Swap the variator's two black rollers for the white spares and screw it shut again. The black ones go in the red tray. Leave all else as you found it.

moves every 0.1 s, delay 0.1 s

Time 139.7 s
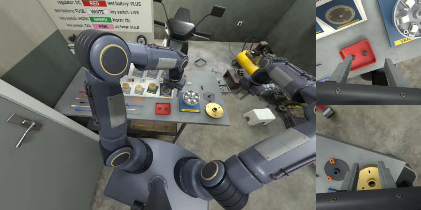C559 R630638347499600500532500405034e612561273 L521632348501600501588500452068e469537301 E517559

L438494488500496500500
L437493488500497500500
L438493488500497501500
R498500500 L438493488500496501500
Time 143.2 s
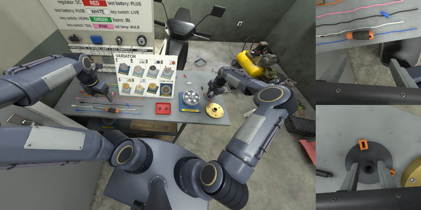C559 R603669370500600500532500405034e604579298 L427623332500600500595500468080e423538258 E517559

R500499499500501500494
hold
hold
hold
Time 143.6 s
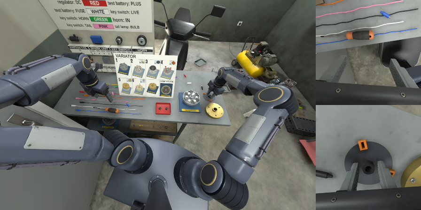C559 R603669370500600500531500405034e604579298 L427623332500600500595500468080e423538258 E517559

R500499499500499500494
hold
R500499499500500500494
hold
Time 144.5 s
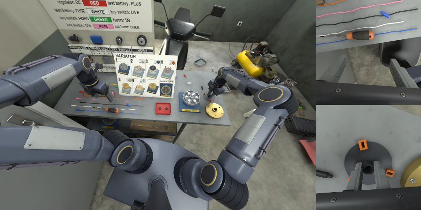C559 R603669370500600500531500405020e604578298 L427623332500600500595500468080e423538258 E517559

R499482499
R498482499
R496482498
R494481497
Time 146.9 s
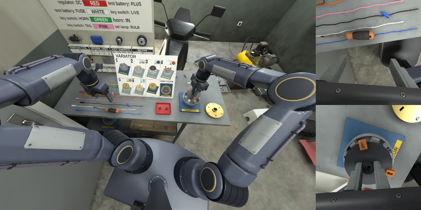C559 R562642357500600500532500405020e591556289 L427623332500600500595500468080e423538258 E517559

hold
hold
R500500499
R500501498500499500500
R500503498
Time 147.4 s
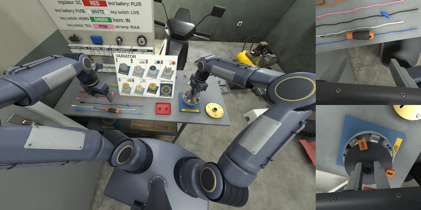C559 R561642356500600500531500405020e590556289 L427623332500600500595500468080e423538258 E517559

R500503499
R500504499
R500504499
R500504499
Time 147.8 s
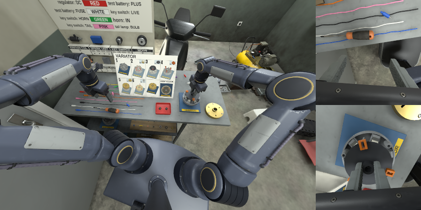C559 R561644356500600500532500405020e590556290 L427623332500600500595500468080e423538258 E517559

R500504499
R500504499
R500504499
R500503499
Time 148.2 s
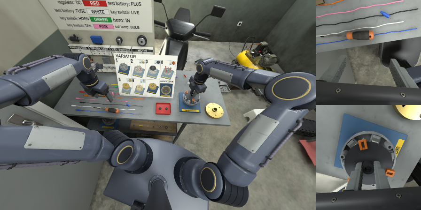C559 R561646356500600500532500405020e590557290 L427623332500600500595500468080e423538258 E517559

R500504499
R500504499
R500504499
R500502499
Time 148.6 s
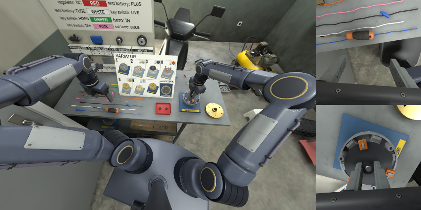C559 R561648356500600500532500405020e590557291 L427623332500600500595500468080e423538258 E517559

hold
R500500499
hold
hold
R500500499500500500514
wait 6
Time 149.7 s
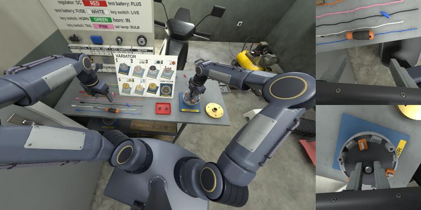C559 R561649356500600500532500405020e590558291 L427623332500600500595500468080e423538258 E517559

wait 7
R501499499
hold
hold
hold
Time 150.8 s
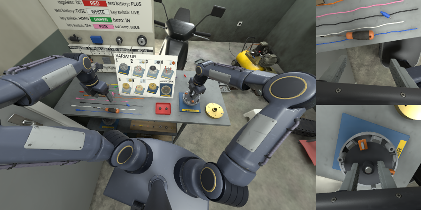C559 R561649356500600500532500405034e590558291 L427623332500600500595500468080e423538258 E517559

R501492499
R501483498500500500514
R504476497501498500500
R509476495500495500500
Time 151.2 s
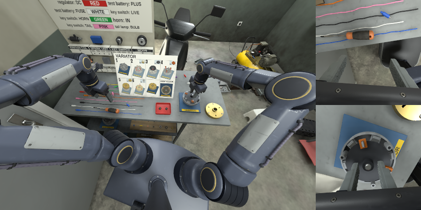C559 R561646356500600500532500405034e590556290 L427623332500600500595500468080e423538258 E517559

R519483491500488500500
R530494487500481500500e520499483
R542505482500475500500
R550511479500470500500
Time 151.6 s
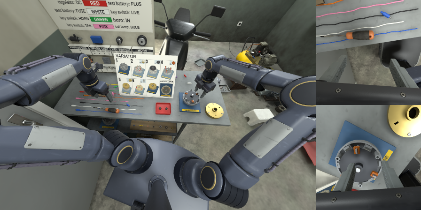C559 R571640352500600500551500414048e595554284 L427623332500600500595500468080e424538258 E517559

R553516478500467500500
R551518478500468500500
R546519480500471500500
R539517483500475500500e521510486
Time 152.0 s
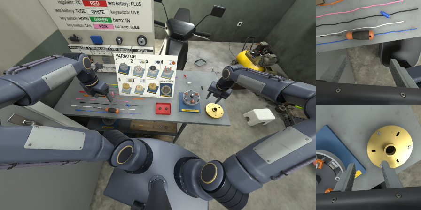C559 R592647343500600500584500446048e606555274 L427623332500600500595500468080e423538258 E517559

R528513488500482500500
R518509491500488499500
R508504496
hold
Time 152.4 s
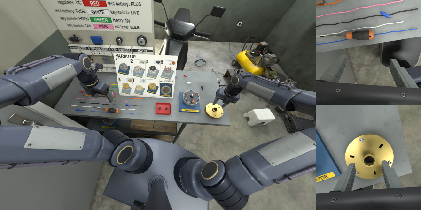C559 R602652339500600500594500467048e612558269 L427623332500600500595500468080e423538258 E517559

R500499499500500500500
hold
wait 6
R498509497
R498518495
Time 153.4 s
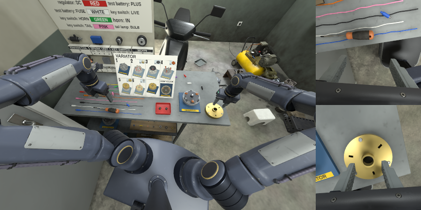C559 R603652339500600501595500467048e612558269 L427623332500600500595500468080e423538258 E517559

R498523494
R499521496
R499518498
R500515499
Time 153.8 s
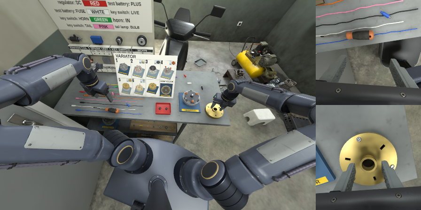C559 R602661337500600500594500467048e613561271 L427623332500600500595500468080e423538258 E517559

R499509499
hold
R500499499500501500500
R500499499500501500493
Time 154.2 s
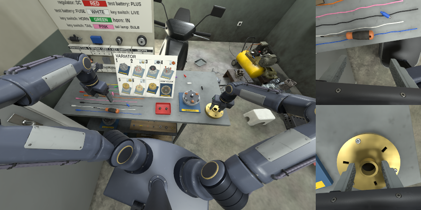C559 R602665337500600500595500467048e614563273 L427623332500600500595500468080e423538258 E517559

R500499499
hold
hold
R500499499500500500493
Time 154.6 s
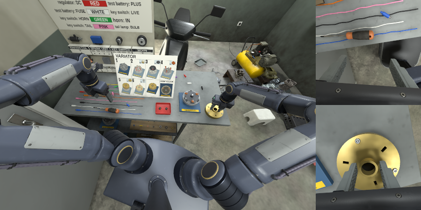C559 R602665337500600500594500467041e614562273 L427623332500600500595500468080e423538258 E517559

hold
R500499499500500500493
hold
hold
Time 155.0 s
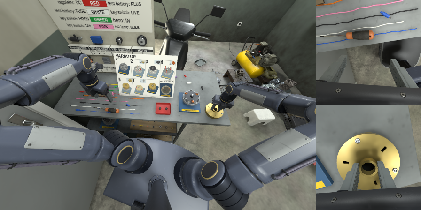C559 R602665337500600500594500467032e614562273 L427623332500600500595500468080e423538258 E517559

hold
R500492499500500500493
R499485500500500500504
R498478501
R496475501e497493493
R492471503
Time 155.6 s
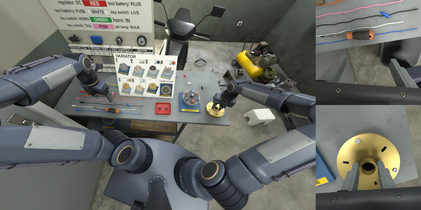C559 R602660337500600500594500466032e613560271 L427623332500600500595500468080e423538258 E517559

R488469505
R481466508
R474466510
R468470514
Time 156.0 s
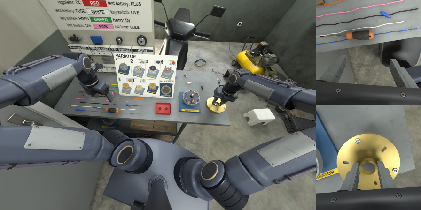C559 R598649339500600500594500467032e610556269 L427623332500600500595500468080e423538258 E517559

R463477516
R461487517
R459493518e488506524
R458497518
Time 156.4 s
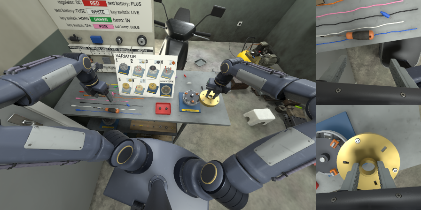C559 R582637346500600500594500466032e604554275 L427623332500600500595500468080e423538258 E517559

R460499518
R465500515
R472502511
R484505506
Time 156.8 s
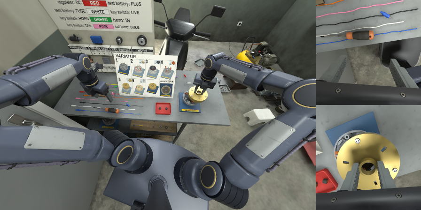C559 R566637354500600500594500467032e597557285 L427623332500600500595500468080e423538258 E517559

R493508503
R498506500
R500502499500499500500
hold
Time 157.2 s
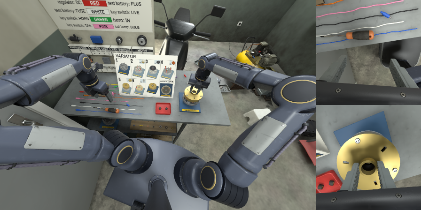C559 R561640356500600500594500466032e595559289 L427623332500600500595500468080e423538258 E517559

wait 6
R501499498
R501501498
R501503499
R500504499
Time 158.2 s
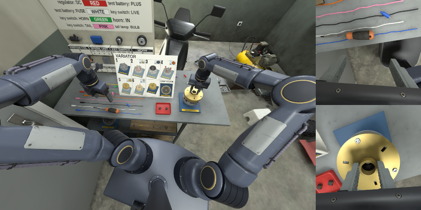C559 R561640356500600500595500467032e595559289 L427623332500600500595500468080e423538258 E517559

R500504499
R500503499
R500504499
R500504499
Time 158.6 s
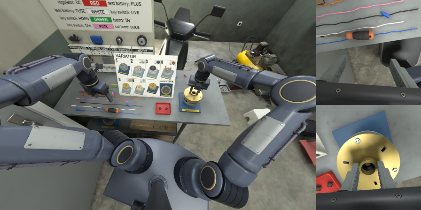C559 R561642356500600500595500467032e595559290 L427623332500600500595500468080e423538258 E517559

hold
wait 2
R500499499
R500500499
hold
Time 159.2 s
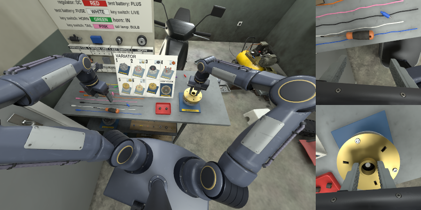C559 R561644356500600500595500467032e595560290 L427623332500600500595500468080e423538258 E517559

R500500499
R500500499
R500500499
R500501499
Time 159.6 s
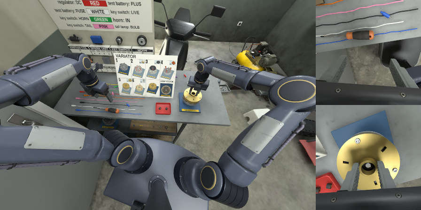C559 R561644356500600500595500467032e595560290 L427623332500600500595500468080e423538258 E517559

R500503498
R500504498
R501504499
R500503499
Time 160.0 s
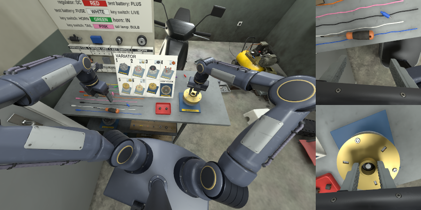C559 R561645356500600500594500467032e595560290 L427623332500600500595500468080e423538258 E517559

R500501499
hold
hold
R500501499500500500511
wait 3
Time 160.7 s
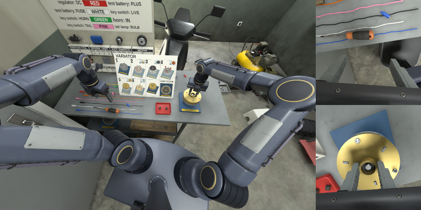C559 R561646356500600500595500467032e595561291 L427623332500600500595500468080e423538258 E517559

hold
hold
hold
hold
R501491499500499500500
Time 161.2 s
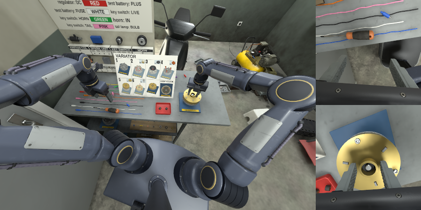C559 R561647356500600500595500467043e595561291 L427623332500600500595500468080e423538258 E517559

R500484499500496500473e503498496
R498486498501487500500
R497493497500475500500
R496498497500460500500
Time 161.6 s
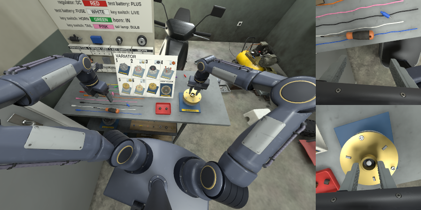C559 R561643356500600500597500475034e596560290 L427623332500600500595500468080e423538258 E517559

R495499496500448500500
R494500495500443500500e510511503
R494500496500442500500e510513504
R494500496500443500500e508512504
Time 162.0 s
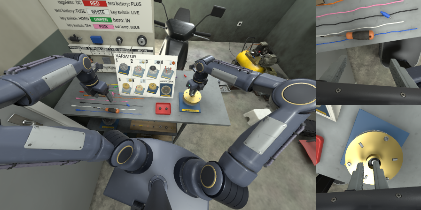C559 R558642355500600500591500542016e599563291 L427623332500600500595500468080e424538258 E517559

R493499495500441500500e507512504
R492499495500440500500e507512504
R493499496500441500500e507513505
R494500496500441500500e506512505
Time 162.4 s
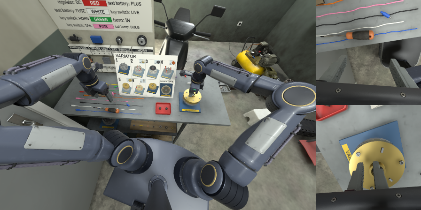C559 R555642353500600500518500598016e602568292 L427623332500600500595500468080e423538258 E517559

R494500496500443500500e505511504
R494500495500442500500e505512505
R493499496501441500500e505513505
R493499496501441500500e504513505
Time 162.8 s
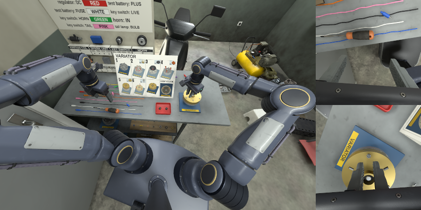C559 R553642352500600500448500586016e605573294 L427623332500600500595500468080e423538258 E517559

R494499496500444500500e503512505
R495500496500454500500e502510505
R496502497500465500500e502509504
R497508497500478500500
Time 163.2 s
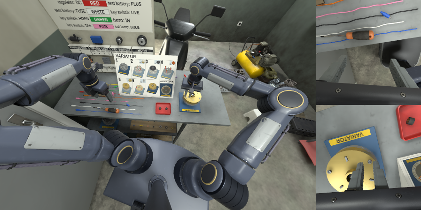C559 R550642351500600500403500525016e606578296 L427623332500600500595500468080e423538258 E517559

R499511498500489500500
R500509499
R500504499500499500483
hold
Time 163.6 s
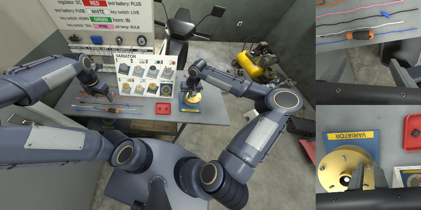C559 R549646350500600500400500503016e607581297 L427623332500600500595500468080e423538258 E517559

hold
hold
hold
hold
